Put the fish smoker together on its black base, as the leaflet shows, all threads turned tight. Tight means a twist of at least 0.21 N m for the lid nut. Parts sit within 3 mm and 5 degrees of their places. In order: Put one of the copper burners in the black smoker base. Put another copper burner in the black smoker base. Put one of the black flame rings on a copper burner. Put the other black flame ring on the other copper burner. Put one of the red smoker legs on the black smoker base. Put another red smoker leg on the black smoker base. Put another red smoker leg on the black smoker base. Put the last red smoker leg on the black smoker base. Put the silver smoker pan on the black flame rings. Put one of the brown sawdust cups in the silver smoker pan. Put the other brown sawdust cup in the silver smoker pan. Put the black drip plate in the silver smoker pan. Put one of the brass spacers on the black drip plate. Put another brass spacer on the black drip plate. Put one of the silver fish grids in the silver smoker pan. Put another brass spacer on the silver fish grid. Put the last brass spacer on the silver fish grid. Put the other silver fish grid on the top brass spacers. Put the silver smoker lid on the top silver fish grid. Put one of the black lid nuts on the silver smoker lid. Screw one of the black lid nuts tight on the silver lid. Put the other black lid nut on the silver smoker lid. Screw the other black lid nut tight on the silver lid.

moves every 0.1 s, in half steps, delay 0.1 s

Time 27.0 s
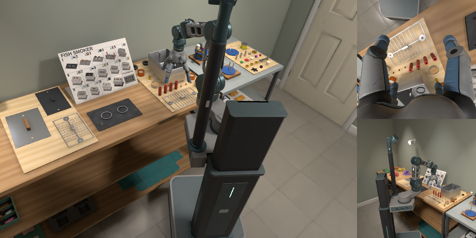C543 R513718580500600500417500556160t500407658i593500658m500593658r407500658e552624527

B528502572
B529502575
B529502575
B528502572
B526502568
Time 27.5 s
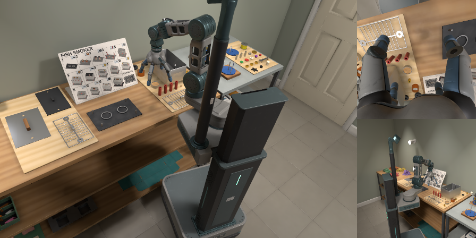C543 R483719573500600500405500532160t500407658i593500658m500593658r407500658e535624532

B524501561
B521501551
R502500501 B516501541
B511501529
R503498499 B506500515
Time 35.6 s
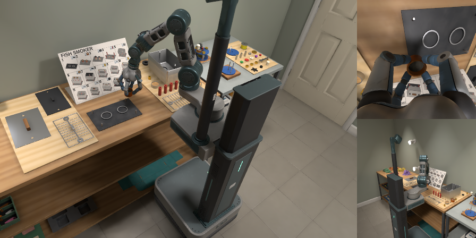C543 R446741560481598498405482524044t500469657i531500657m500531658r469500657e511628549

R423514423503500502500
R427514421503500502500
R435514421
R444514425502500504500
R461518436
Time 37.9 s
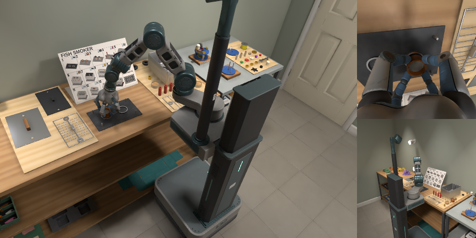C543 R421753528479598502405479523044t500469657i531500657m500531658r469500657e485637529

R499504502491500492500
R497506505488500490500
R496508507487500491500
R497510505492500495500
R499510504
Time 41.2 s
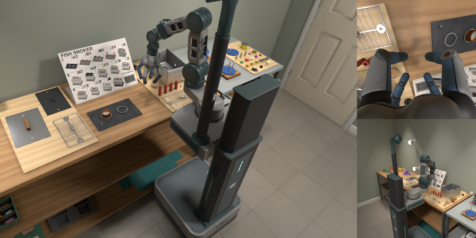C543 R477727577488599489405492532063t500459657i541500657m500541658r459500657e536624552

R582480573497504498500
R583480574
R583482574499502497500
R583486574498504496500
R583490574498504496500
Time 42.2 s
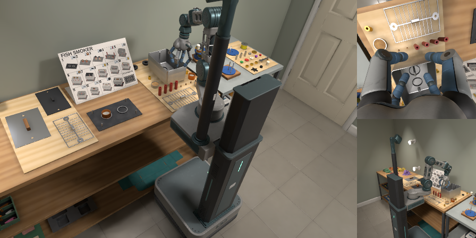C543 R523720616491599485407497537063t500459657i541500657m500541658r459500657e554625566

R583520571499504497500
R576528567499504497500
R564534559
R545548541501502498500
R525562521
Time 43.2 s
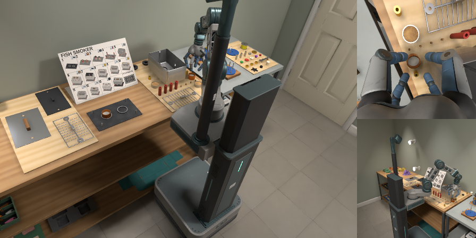C543 R547741637493598484408500540063t500459657i541500657m500541658r459500657e561635590

hold
R500500500
hold
R500500500
R501510503
R500522507
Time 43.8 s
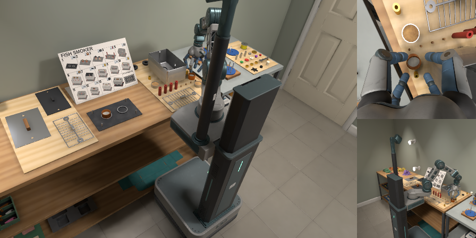C543 R547743637493599484408500540063t500459657i541500657m500541658r459500657e561635590

R501536510
R499544509
R498542506
R499536504500500500500
R502526501
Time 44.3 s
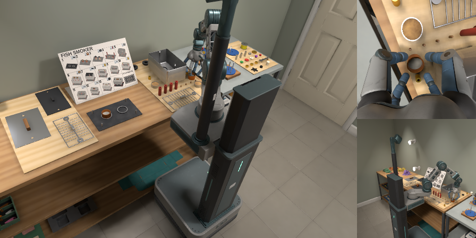C543 R547752639493598484408500540063t500459657i541500657m500541658r459500657e560640596

R500516500
hold
hold
hold
R501502498t500504500i495500500m500495500r505500500
hold
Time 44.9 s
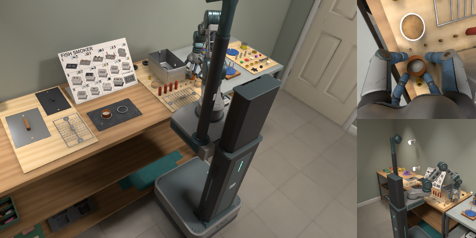C543 R547756639493598484408500540063t500459657i541500657m500541658r459500657e559641599

R500502500t500504500i495500500m500495500r505500500
Rt500504500i495500500m500495500r505500500
Rt500504500i495500500m500495500r505500500
Rt500504500i495500500m500495500r505500500
Rt500504500i498500500m500495500r501500500
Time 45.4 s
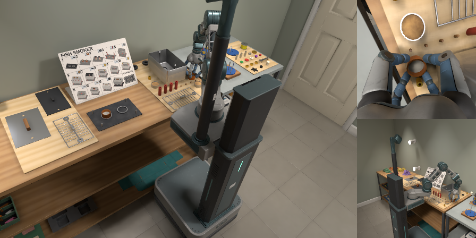C543 R547756639493598484408500540049t500466657i534500657m500534658r466500657e559642599

Rt500499500m500498499r502500499
R500498500t500505498i490500496m500490496r510500496
R500492500t500511495i481500492m500482492r519500492
R500480500t500515494i476500490m500477490r524500490
R500466500
R500442500t500513495
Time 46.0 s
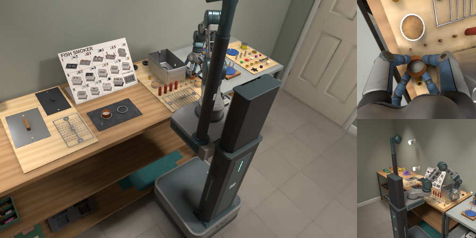C543 R547754639493598484408500540043t500469656i531500657m500531657r468500657e560641598

R500420500
R500410500
R498410499
R496414492e508478462
R489422481e507478459
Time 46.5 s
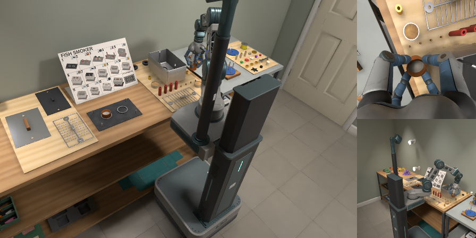C543 R547734639493599485408500540043t500469656i531500657m500531657r468500657e561634588

R477436459
R462456437500502500500
R448478418502504501500
R441494411501504503500
R434506411501504503500
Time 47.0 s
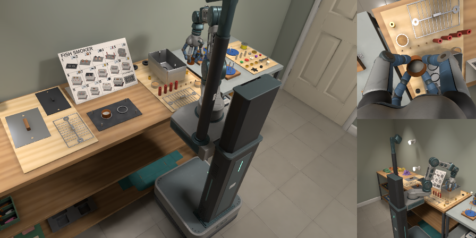C543 R539720626493599486409499541043t500469656i531500657m500531657r468500657e560627572

R431514416
R427520418501504503500
R425524422501504503500
R422524425501504503500
R421524427502504501500
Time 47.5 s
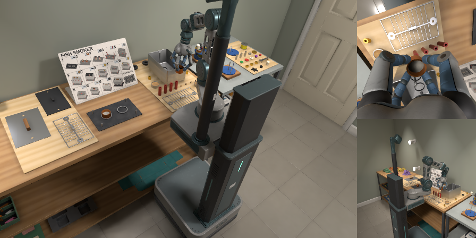C543 R520724604490599488410497544043t500469656i531500657m500531657r468500657e556624557

R419526430502504501500
R418526432501504503500
R416524435501504503500
R416524435501504503500
R413526436501504503500
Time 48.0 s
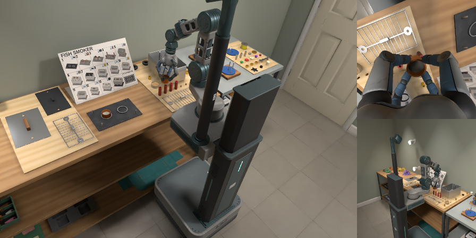C543 R498731586489599490412495548043t500469656i531500657m500531657r468500657e547624551

R412526437502504504500
R414524439503504502500
R415524437503504502500
R413524436501504503500
R413524436501504503500
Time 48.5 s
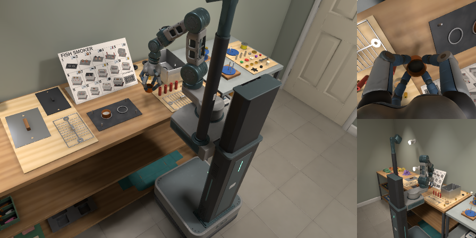C543 R475738569487599492414493551043t500469656i531500657m500531657r468500657e530624549

R415524437502504504500
R416524435502504504500
R420524436
R427524443501504503500
R443524453502504504500
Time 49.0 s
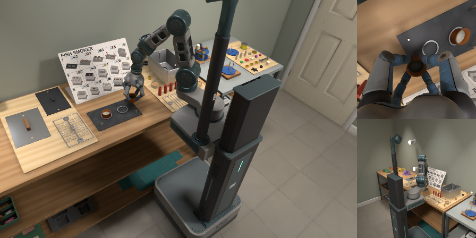C543 R452744552485599494416491554043t500469656i531500657m500531657r468500657e509627544

R458522463
R473518475
R486514488
R496508495
hold
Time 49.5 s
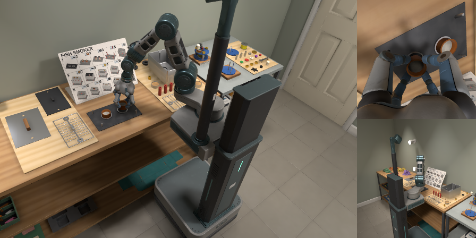C543 R442750543484599495417489555043t500469656i531500657m500531657r468500657e498631540

hold
hold
hold
R497506501503500499500
R496512502507500500500
R494514501
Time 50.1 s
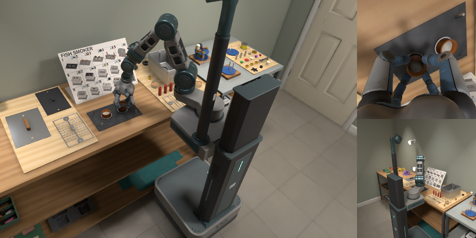C543 R441751543483599496417488555043t500469656i531500657m500531657r468500657e497631539

R499510502
R504506498
R507502493
R504502493495500497500
R499504502488500492500
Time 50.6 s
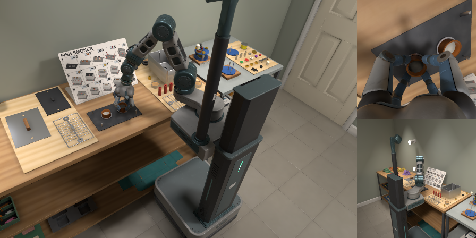C543 R441754542483599498417487555043t500469656i531500657m500531657r468500657e495632538

R497506505486500488500
R497508505488500490500
R498510503492500495500
R499510502
hold
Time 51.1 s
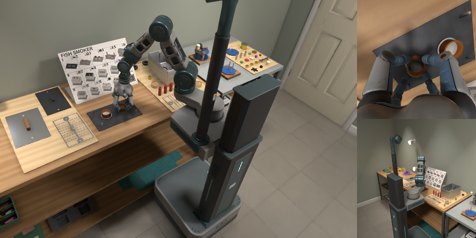C543 R441755543491599489417499556043t500469656i531500657m500531657r468500657e491635543

R500502500
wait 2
R500500500t500509497i483499493m499483493r517499493
Rt500503499i494500498m500494498r506500498
Rt500499500i501500500m500501500r499500500
R500498500t500497500i503500500m500503500r497500500
R500492500t500495500i505500500m500505500r495500500
R500484500t500492501i508500500m500509500r492500500
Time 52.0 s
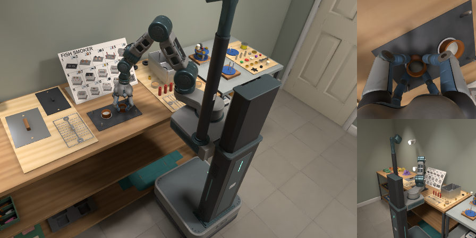C543 R441756543490599488417499556048t500466656i534500657m500533657r466500657e491635543

R502470501t500494501m500507500r494500500
R500460500i504500500
R499466502
R499478502
R501490503
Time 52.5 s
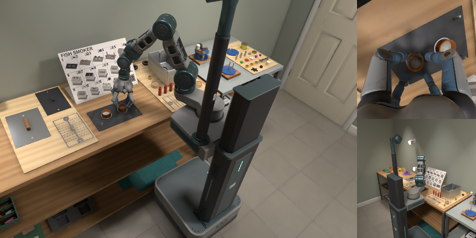C543 R441748543490599488417498556063t500459657i541500657m500541657r459500657e496632542

hold
hold
hold
R499484504t500511500i489500500m500488500r511500500
R501468513
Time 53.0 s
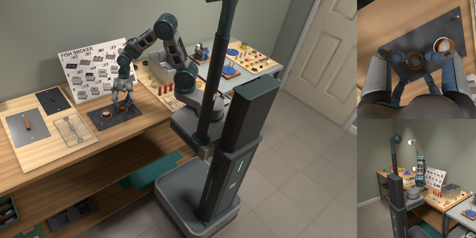C543 R441747543491599488417499556062t500460657i541500657m500541657r459500657e497631542

R507456536503500499500t500507500i493500500m500493500r507500500
R513456561504498501500t500504499i493500498m500494498r506500498
R523464582507496500500t500502500i497500500m500497500r503500500
R535476597507496500500t500504499i494500498m500493498r507500498
R545482599507496500500t500509497i486500495m500486495r514500495
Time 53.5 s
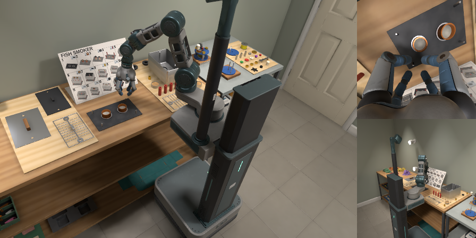C543 R445737558490599492416496554039t500471657i529500657m500529657r471500656e505629545

R551482598510496499500t500501500i498500500m500498500r501500500
R556482594510496499500t500504498i494500498m500494498r505500498
R557482592508496498500t500495502i507500503m500508503r493500503
R558482593508496498500r494500503
R556482594510496499500
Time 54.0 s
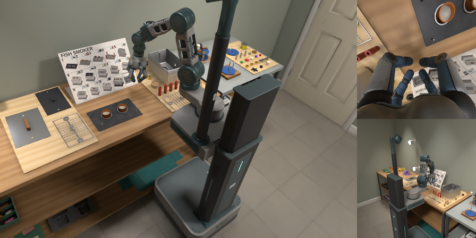C543 R459732584491600499414492550031t500474656i524500655m500524656r476500655e516627553

R553482594510496499500
R551482598510496499500i502500501
R544482601509496501500
R537482601507498500500
R523482604508498498500
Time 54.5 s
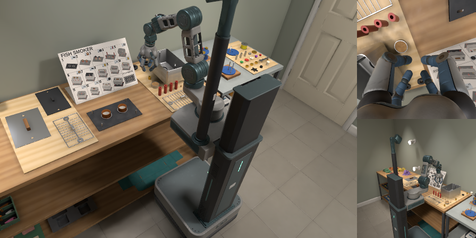C543 R472727610490599507412488546038t500471657i528500657m500528657r472500657e524627561

R508482608510496499500
R490484606510496499500
R475486603510496499500
R457490599510496499500
R441496593510496499500
